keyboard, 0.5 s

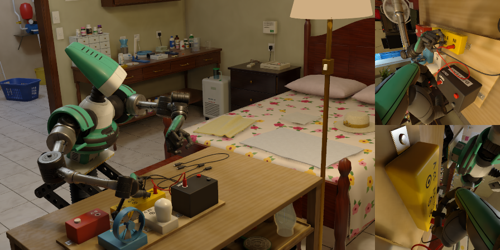R -186 755 1542, 64 53 55, -66 1 75, 0, tips 16 38 105, 19 61 108, 6 45 62, -10 44 56, -22 42 50. L -38 627 1624, 52 70 -49, 81 -23 54, 11, tips 18 -28 106, 17 -65 108, 7 -43 74, -10 -40 66, -21 -39 60. Camera 815, -1 31 95, 100 5 0

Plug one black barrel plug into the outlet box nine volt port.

R> f1 thumb 1 0 1
